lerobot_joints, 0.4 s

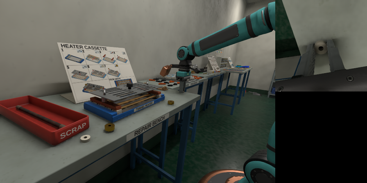R joints -10 -11 120 0 71 -18, 521 77 15, -1 0 -100, -46 89 0, 23. Camera -136 673 217, 89 -39 -25, -40 -92 3
{"j1.pos": -9.6, "j2.pos": -10.7, "j3.pos": 120.4, "j4.pos": 0.0, "j5.pos": 70.5, "j6.pos": -17.9, "grip.pos": 21}

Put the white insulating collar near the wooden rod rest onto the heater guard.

{"j1.pos": -11.6, "j2.pos": -12.0, "j3.pos": 112.8, "j4.pos": 0.0, "j5.pos": 79.4, "j6.pos": -15.9, "grip.pos": 0}
